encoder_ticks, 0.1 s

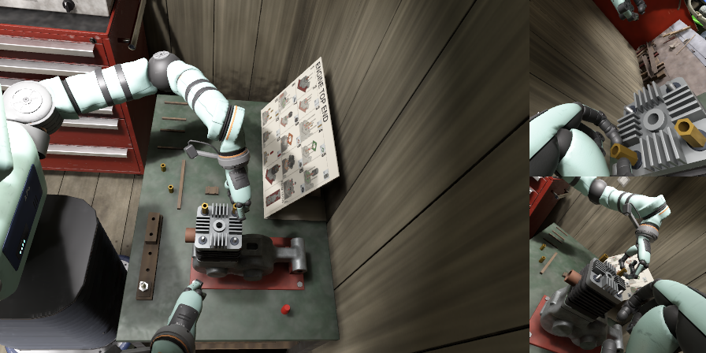R joints 70 80 -28 112 138 -79 5, 475 -184 1082, 8 20 -98, 36 91 21, 14, tips 14 20 91, 14 58 92, 6 36 62. L joints 94 50 -52 92 118 -84 23, 555 36 1048, 2 -3 -100, -44 90 -4, 7, tips 14 -26 90, 17 -53 93, 5 -37 54. Torso joints 178. Base. Camera 512 -331 1797, 12 51 -85, 99 -2 13
2846,2961,1734,3322,3622,1155,2106,14,14,20,91,14,58,92,6,36,62,3122,2617,1459,3093,3392,1097,2307,7,14,-26,90,17,-53,93,5,-37,54,178,0,0,2048

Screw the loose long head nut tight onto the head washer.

2846,2961,1734,3322,3622,1155,2106,14,14,20,91,14,58,92,6,36,62,3205,2657,1343,3212,3196,1100,2778,12,14,-23,90,15,-59,92,5,-36,59,178,0,0,2048
